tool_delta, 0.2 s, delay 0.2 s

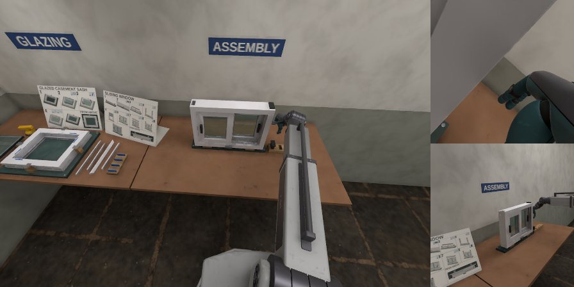R 374 691 758, 3 99 16, 7 -16 98, 65, tips 15 8 122, 24 88 123, 6 88 123, -8 32 78, -18 32 70. Base. Head 5 48. Camera 873, 0 74 67, 100 0 0

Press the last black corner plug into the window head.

R499465569516502500501t500500500i500500500m500500500r500499499l500500501 B500500500
